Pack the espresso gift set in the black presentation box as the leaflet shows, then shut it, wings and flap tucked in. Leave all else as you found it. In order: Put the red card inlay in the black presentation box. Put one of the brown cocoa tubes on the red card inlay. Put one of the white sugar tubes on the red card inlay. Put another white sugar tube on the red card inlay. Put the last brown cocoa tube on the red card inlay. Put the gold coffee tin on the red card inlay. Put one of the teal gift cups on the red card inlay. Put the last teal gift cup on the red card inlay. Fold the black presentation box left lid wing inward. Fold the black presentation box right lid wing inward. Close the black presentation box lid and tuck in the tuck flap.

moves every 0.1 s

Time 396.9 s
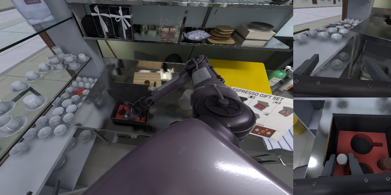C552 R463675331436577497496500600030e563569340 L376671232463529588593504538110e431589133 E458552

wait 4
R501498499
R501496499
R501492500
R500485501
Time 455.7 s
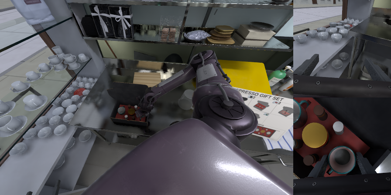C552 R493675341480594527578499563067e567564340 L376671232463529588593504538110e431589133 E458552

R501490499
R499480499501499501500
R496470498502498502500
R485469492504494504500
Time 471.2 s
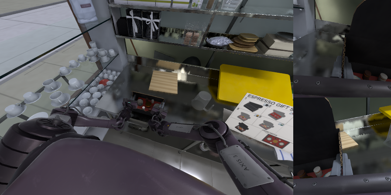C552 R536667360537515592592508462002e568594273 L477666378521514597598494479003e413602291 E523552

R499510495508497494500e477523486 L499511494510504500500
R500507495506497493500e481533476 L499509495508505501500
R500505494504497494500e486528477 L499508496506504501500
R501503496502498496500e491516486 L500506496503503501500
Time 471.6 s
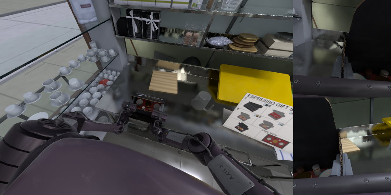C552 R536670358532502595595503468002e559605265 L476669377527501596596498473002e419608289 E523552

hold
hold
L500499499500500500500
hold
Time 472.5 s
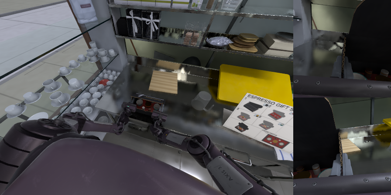C552 R536670358532501595595503468002e558606263 L476669377527500596596498473002e419609289 E523552

hold
R501499499
L501498499500500500539
hold
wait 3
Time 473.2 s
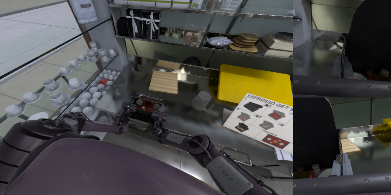C552 R536670358532501595595503468002e558606263 L476669377527500596596499473011e419609289 E523552

L501499499
hold
hold
hold
hold
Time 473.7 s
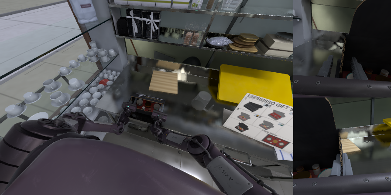C552 R536670358532501595595503468002e558606263 L476669377527500596596498473041e420609289 E523552

L500500496499500500500
L499502489497501500500
L496501479496501498500
L494497470494500496500
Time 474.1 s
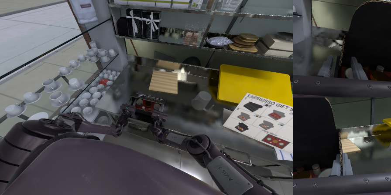C552 R536670358532501595595503468002e558606263 L475669370528505596596495473041e416608288 E523552

L496492467490499494500
L499485470487499492500
L502481474486499491500
L504481475485499491500
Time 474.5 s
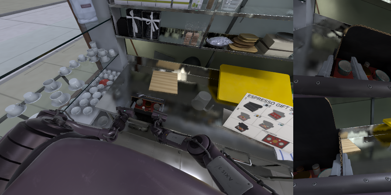C552 R536670358532501595595503468002e559606264 L475663358527521594595477477041e405598286 E523552

L506480477485499491500
L509479480485499491500
L515479485485499491500
L521478489485499490500
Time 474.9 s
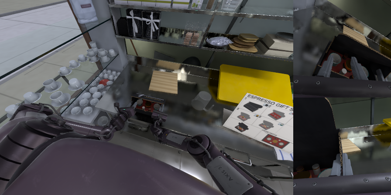C552 R536670358532501595595503468002e559606264 L480654350530538587590459487041e397587286 E523552

L526477493485499490500
L530476496485499491500
L532475498485499491500
L533475498484499491500
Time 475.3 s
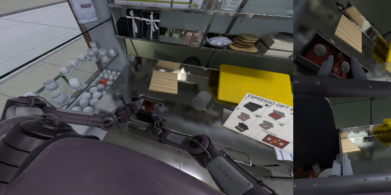C552 R536670358531501595595503468002e558606264 L493643349535553577583444500041e395580289 E523552

L532476497485499491500
L531476496485499491500
L532476497485499491500e510499516
L531477497485499491500
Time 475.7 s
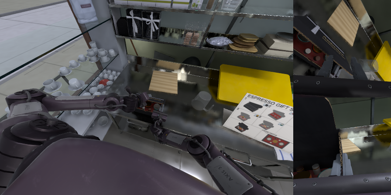C552 R536670358531501595595503468002e558606263 L507632349542563566574434515041e397578294 E523552

L530480498484499491500
L530489500484499491500
L529500502484499492500
L525511504486499493500
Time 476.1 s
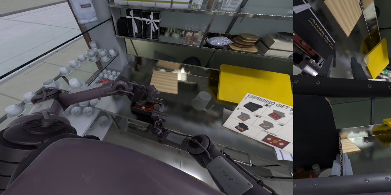C552 R536670358531501595595503468002e558606263 L520629350551570551564430532041e407584302 E523552

L521518506488499493500
L516521503490499493500
L510520498492498494500
L502518493494495495500
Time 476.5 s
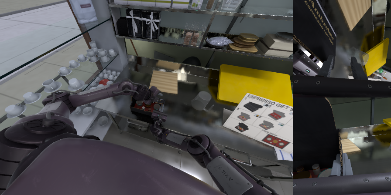C552 R536670358532501595595503468002e558606263 L526639351556571542556430544041e412590302 E523552

L497517490495493495500
L495518491495493494500
R501499499499501500500 L496521493495492494500
L497524498494490494500
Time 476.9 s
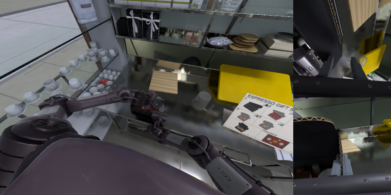C552 R536670358531500595595503469002e558607263 L524646349558569544543429556041e410592298 E523552

L498524503493490493500
L500523507494491494500
L501521510495493495500
L503519512
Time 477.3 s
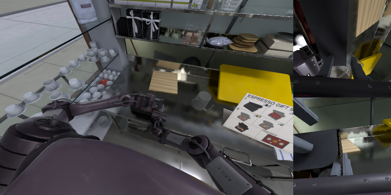C552 R536670358531501595595503468002e558607263 L524654352560567544529431566041e410596296 E523552

L504518512
L504514513
L504507512
L502503506
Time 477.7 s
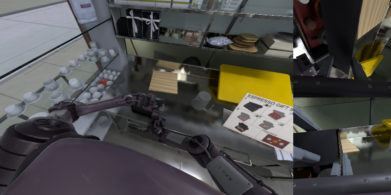C552 R537670359533502594594501467002e558606263 L525660356559568544529432567042e414599296 E523552

L500501501
L498500495
L497500492
L498500493
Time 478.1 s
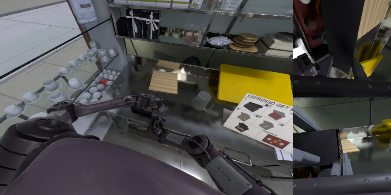C552 R536670358533501595595502467002e557607263 L524660354559567544529431567043e413599295 E523552

hold
hold
hold
R501499499499499501511
hold
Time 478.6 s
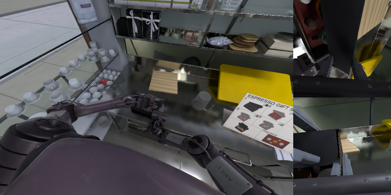C552 R536670358532501595595501468002e558607263 L524660354559567545528431566043e413599295 E523552

hold
R500499499500500501500
hold
hold
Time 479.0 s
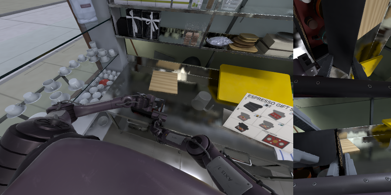C552 R536670358532501595595502468013e558607263 L524660354559567545528431566043e412598295 E523552

R499498497
R497498491
R494498483499499501500e504503498
R491498476498497501500e506505495
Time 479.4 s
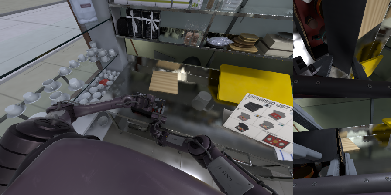C552 R534670353531503595595502469013e559607263 L524659354559567544529431567043e412598295 E523552

R492499474497496500500e511504496
R499500479494492500500e524498501
R504500487492489500500e538490504
R507500493490487500500e545486503
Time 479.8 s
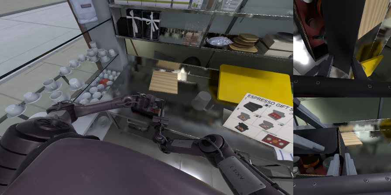C552 R534670346518514597598499482013e570605264 L524660354559567544529431566042e413599296 E523552

R508500495489486501500e548484500
R507499495490486501500e547483495
R506501495490486501500e543484491
R504504496489486501500e538485489
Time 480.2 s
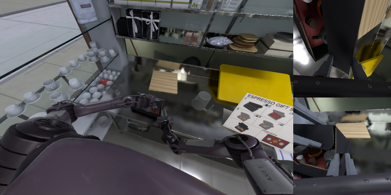C552 R536671344498529596600499503013e590598262 L524660354559567544529431566042e412599295 E523552

R503507498489486501500e532488488
R502510498491488500500e522494488
R501512498493491500500e512500491
R500510499
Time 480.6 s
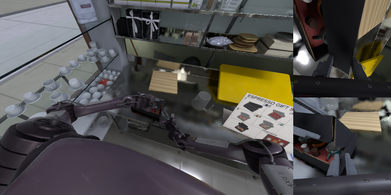C552 R536675344483541590598500518013e600595257 L524660354559567544529431566042e412598295 E523552

R500507500499498501500
R500506499e498505497
R500506499e497508495
R501506499e497508495
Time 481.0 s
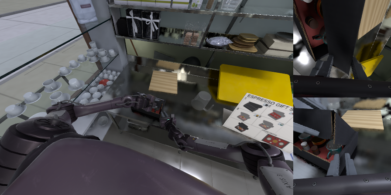C552 R536677345481540590598502520013e599597256 L524660355559567544529431566042e412599296 E523552

R501507499e497507496
Re498505497
hold
R502507497498500498500
hold
L500501500
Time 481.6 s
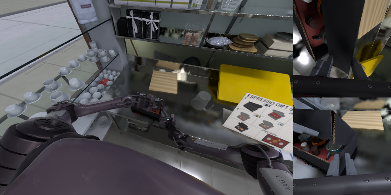C552 R536677345481540590598502519013e599599255 L524660355559567544529431566042e413599296 E523552

L499504498500502500500
L498508496500504500500
R501507497 L497512494500504500500
L496515494500502501500
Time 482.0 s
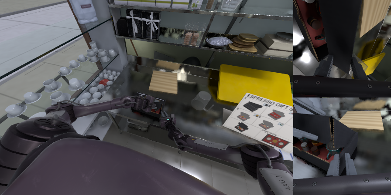C552 R536677345481540590598502519013e599599255 L524662353562567542531431565042e412598296 E523552

L497516494
L497516495
L498517495500500500497
L498516496500500500496
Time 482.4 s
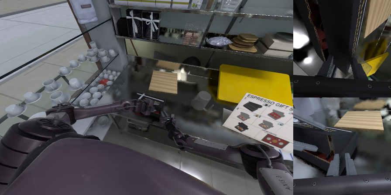C552 R536677345481540590598502519013e599599255 L522669351562567541532431565043e412600294 E523552

L498514495500500501508
L498510496
L499506498
hold
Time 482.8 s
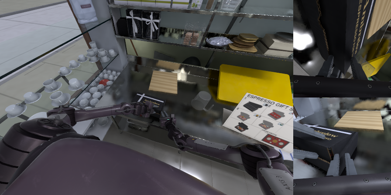C552 R536677345481540590598502519013e599599255 L522673349561568541533431565041e412601293 E523552

hold
hold
hold
L498500495500500500504
